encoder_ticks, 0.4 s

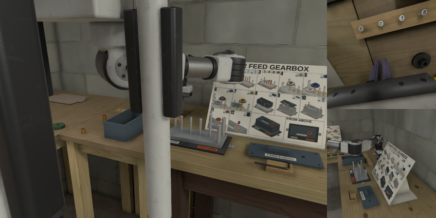R joints 39 84 -93 91 84 -87 52, 787 67 31, 0 0 -100, -1 100 0, 7. Torso joints 638. Base. Camera -257 -343 399, 86 41 -31, 42 -91 -1
2491,2999,989,3084,2999,1059,2641,7,638,0,0,2048

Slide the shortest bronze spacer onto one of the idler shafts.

2444,3015,999,2980,3018,1060,2583,35,639,0,0,2048
